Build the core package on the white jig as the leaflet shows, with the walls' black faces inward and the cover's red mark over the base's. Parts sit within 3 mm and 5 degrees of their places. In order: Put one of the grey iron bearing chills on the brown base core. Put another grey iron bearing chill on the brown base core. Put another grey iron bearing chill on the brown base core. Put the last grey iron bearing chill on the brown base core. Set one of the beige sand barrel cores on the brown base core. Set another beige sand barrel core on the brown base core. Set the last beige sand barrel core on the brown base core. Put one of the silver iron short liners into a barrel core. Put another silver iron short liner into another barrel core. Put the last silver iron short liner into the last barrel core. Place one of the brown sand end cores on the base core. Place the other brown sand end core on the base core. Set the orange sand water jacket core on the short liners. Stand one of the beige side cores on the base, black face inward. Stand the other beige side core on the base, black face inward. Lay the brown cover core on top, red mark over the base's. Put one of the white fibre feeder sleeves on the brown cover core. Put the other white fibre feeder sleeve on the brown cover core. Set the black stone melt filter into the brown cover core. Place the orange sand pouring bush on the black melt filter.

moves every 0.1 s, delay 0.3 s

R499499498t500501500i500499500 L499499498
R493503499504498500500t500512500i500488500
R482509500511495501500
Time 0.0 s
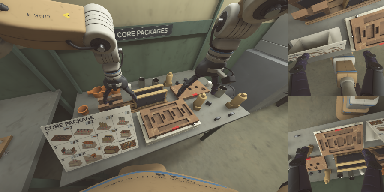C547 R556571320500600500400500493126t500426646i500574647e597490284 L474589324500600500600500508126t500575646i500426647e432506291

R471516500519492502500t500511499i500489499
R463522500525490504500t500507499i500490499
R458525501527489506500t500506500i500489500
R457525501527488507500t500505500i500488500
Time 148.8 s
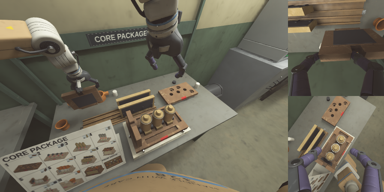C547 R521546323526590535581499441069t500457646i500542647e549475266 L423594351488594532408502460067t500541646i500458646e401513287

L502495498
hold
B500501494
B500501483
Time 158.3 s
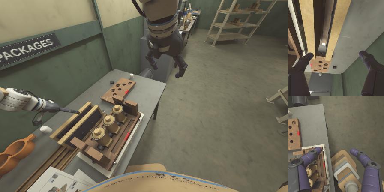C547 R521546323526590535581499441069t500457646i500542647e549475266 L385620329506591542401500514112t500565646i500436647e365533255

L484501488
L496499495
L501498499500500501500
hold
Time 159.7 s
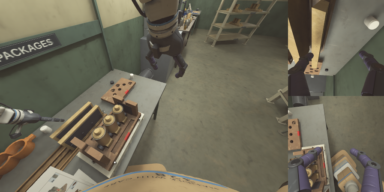C547 R521546323526590535581499441069t500457646i500542647e549476266 L369623319503591542400499509112t500565646i500436647e360538239

B477513501
B466519502
B458522502
B453524502
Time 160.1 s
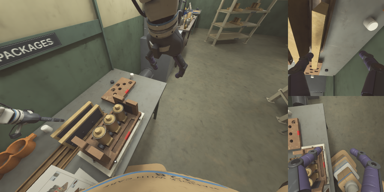C547 R521546323525590534581499441069t500457646i500542647e549475266 L369623318503591542400499509112t500565646i500436647e360537238

B453525503
B457523503
B462520502
B472515501
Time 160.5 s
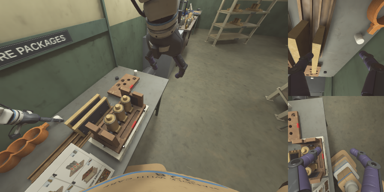C547 R521546323526590535581500441069t500457646i500542647e550475269 L369623319503590543400499509112t500565646i500436647e361538241

B485509501
hold
hold
hold
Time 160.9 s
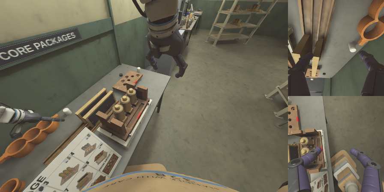C547 R521546324526590535581500441069t500457646i500542647e550476269 L370623320503590543400499509112t500565646i500436647e361538242

hold
hold
hold
hold
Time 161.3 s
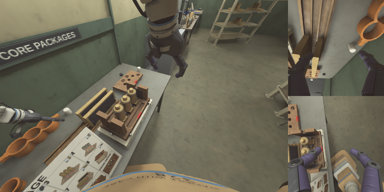C547 R521546324526590534581499441069t500457646i500542647e549476266 L369623319503591542400499509112t500565646i500436647e360537239

hold
hold
hold
L488504495501499500500
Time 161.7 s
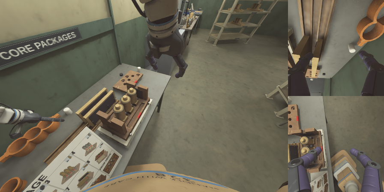C547 R521546324526590535581499441069t500457646i500542647e549476267 L369623319503590542400499509112t500565646i500436647e360538239

L473511492501497500500
L459518489501496500500
L450522488502495500500
L446524487502495500500
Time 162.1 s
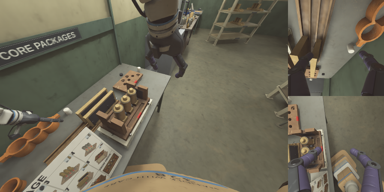C547 R521546323526590535581500441069t500457646i500542647e549476266 L368624319503590543400499508112t500565646i500436647e360538238

L445525486502495500500
L444525486502494501500
L447523486502494501500
L455519488502496501500
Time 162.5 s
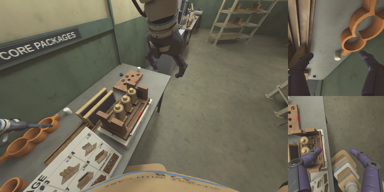C547 R521546323526590535581500441069t500457646i500542647e549476267 L345635314501590544400500501112t500565646i500436647e360541237

L466515491502497501500
L482507495
hold
hold
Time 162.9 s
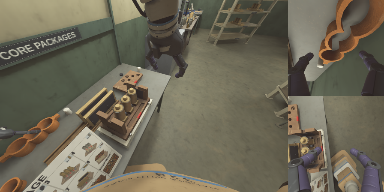C547 R521546323526590535581500441069t500457646i500542647e550475267 L324644309498589546400501495112t500565646i500436647e362547244

hold
L502498499
hold
L502503501
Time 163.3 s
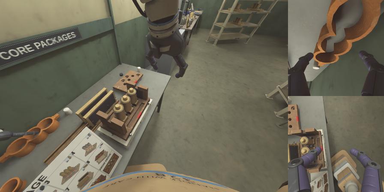C547 R521546323526590535581500441069t500457646i500542647e550475267 L321646309497588547400500494112t500565646i500436647e363551246

L502512504
L503519505
L503519505
L502516504
L501511502
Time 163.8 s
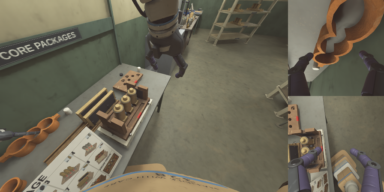C547 R521546323526590535581500441069t500457646i500542647e549475267 L321649310497588547400500494112t500565646i500436647e364554248

L502507500t500495500i500505500
L503502499
Li500505500
Lt500498500i500505500
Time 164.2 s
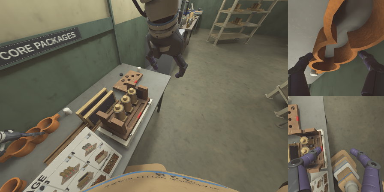C547 R521546323526590535581500441069t500457646i500542647e550475266 L321657312497588547400500494112t500565646i500436647e370565253

Lt500498500i500499500
Lt500502500i500502500
Lt500495501i500514501
Lt500482501i500532500
L502497498t500469500i500549495
